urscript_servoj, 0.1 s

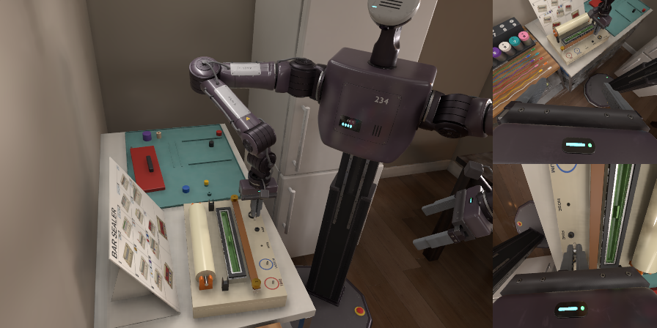R joints 92 62 -113 130 -73 -13 116, 327 -228 1006, 0 -1 -100, 64 -77 1, 5. L joints 138 66 -126 102 -62 54 49, 470 219 1287, -2 -67 -74, -100 3 0, 110. Torso joints 878. Base. Camera 1181 124 1830, -75 -35 -57, -46 89 6
servoj([1.6046, 1.0885, -1.9751, 2.2750, -1.2731, -0.2356, 2.0260]) # right
rq_move(244) # right
servoj([2.4100, 1.1454, -2.2036, 1.7877, -1.0902, 0.9348, 0.8482]) # left
rq_move(0) # left
set_torso([0.878])
set_base([0.000, 0.000, 0.0000])

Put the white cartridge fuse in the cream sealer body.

servoj([1.5702, 1.0356, -1.9746, 2.2475, -1.2481, -0.2577, 2.0477]) # right
rq_move(255) # right
servoj([2.4107, 1.1467, -2.2032, 1.7895, -1.0902, 0.9346, 0.8488]) # left
set_base([0.000, 0.000, 0.0002])
